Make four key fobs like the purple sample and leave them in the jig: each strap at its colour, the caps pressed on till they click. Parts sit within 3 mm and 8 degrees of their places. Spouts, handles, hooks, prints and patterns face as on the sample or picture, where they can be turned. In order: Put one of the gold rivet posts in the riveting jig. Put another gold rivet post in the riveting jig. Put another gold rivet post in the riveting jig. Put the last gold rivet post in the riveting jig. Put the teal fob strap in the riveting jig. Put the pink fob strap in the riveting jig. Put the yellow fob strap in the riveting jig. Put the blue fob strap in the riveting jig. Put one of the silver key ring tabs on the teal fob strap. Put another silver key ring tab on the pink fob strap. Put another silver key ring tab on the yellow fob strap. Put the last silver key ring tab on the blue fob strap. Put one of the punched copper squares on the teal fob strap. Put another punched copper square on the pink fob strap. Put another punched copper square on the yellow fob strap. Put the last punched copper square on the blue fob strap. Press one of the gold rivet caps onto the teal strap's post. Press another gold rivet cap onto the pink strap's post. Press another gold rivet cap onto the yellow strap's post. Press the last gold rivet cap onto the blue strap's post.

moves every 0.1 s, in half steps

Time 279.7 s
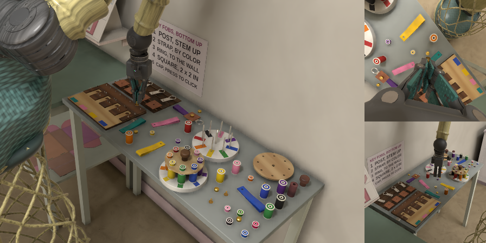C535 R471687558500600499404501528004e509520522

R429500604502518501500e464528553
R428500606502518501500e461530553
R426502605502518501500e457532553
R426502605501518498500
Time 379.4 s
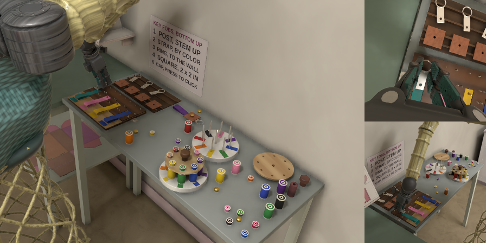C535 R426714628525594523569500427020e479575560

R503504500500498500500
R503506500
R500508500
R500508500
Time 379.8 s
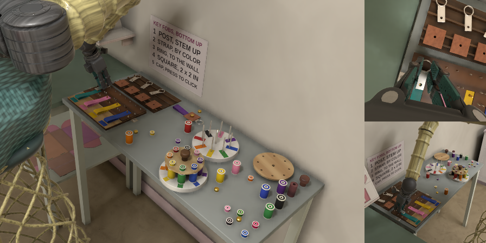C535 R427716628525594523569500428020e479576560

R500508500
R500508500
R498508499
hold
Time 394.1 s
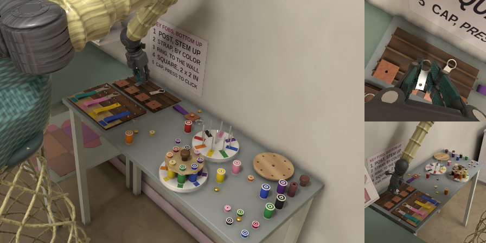C535 R468709633521594528580500440020e504570547

R444498390497516500500e502468494
R444502393498516499500
R447508400500514500500
R455512415500512500500
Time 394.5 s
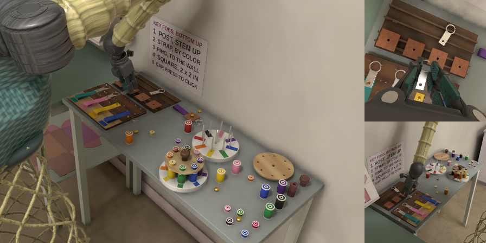C535 R456710611523594526573500432020e504565546

R467516436497512500500
R481520461497508500500
R490522483
hold
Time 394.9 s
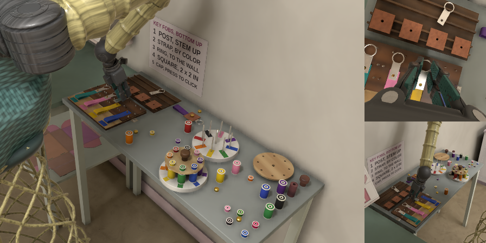C535 R452713601525594524569500428020e504568546

R500504500
hold
hold
hold
R500500500500502500500
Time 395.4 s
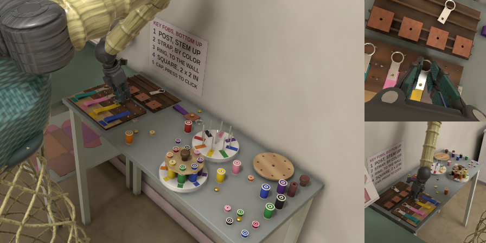C535 R452714601525594524569500428020e504569546

hold
hold
R500502500
R500506500
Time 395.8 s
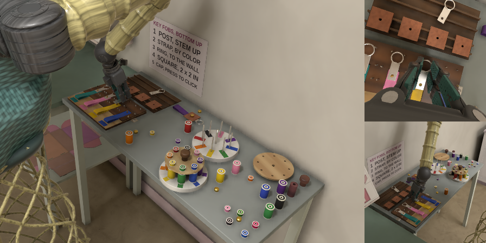C535 R452714601525594523569500427020e504569546

R500508500
R500510500
R500510500
R498510499
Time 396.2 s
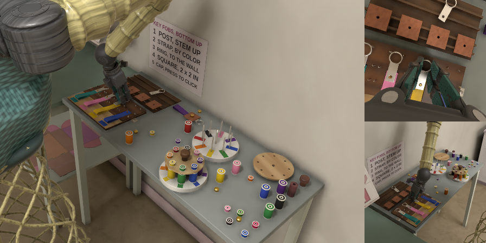C535 R452716601525594523569500427020e504571547

R498506499
hold
R500500500
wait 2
R500500500500500500504
hold
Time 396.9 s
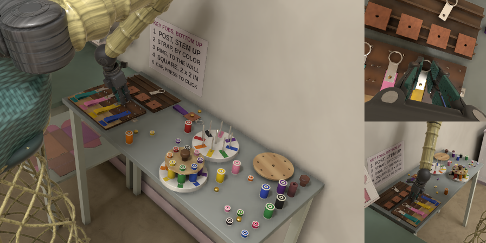C535 R452717601525594523569500427022e504571547

hold
hold
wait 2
R500492500
R502480501500500500504
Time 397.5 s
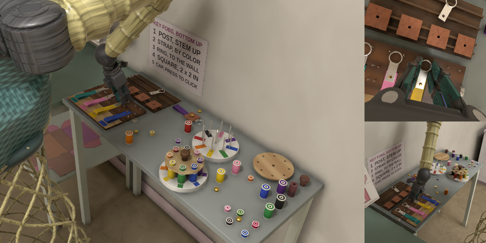C535 R452716601525594523569500427024e504571547

R510462507500504500500
R523452519500508500505
R549456541500512500500e511462485
R572470557500514500500
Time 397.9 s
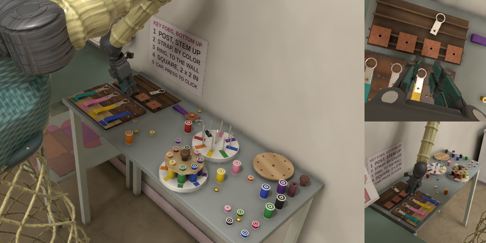C535 R459707607526594522564500423030e506564544

R588484569500514500500
R593494573500514500500
R591502571500512500500
R585504567501512498500
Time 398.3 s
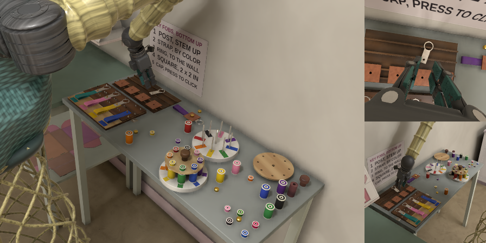C535 R479706622528594519556500417030e510566541

R572510555501512498500
R554516542501508498500
R531518525501504498500
R510518510501502498500
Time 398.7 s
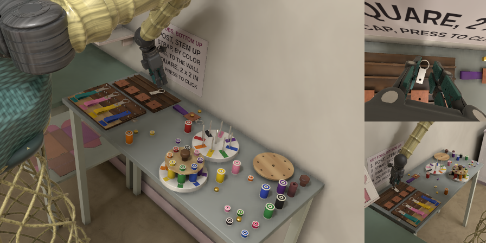C535 R489710630529594517551500414030e511572542

hold
hold
R500500500
hold
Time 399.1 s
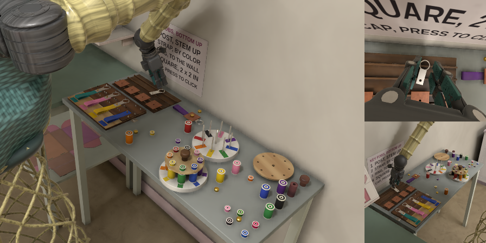C535 R489711630530594517551500414030e511573542

R500500500
hold
hold
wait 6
R500508500
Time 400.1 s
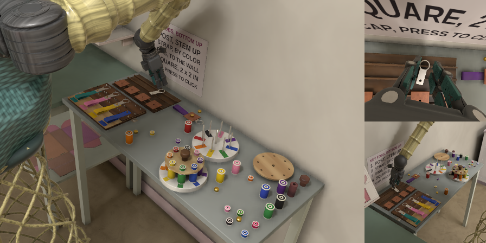C535 R489711630530594517551500414030e511573542

R499518502
R499528502
R500534500
R500530500
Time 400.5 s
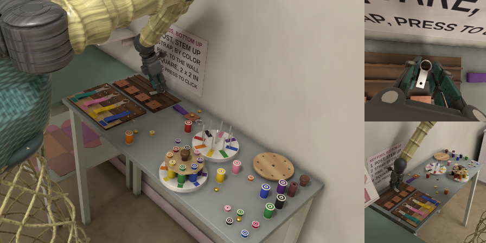C535 R489717630530594517551500414030e510578543

R500518500
R498508499
hold
R500500500
R500500500500500500488
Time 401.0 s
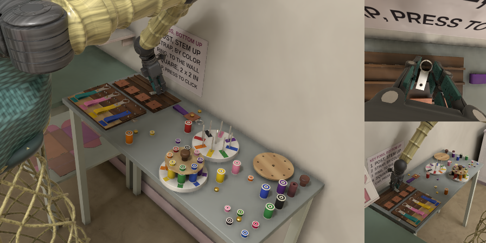C535 R489718630530594517551500414030e509580544

hold
hold
hold
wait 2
R500490500
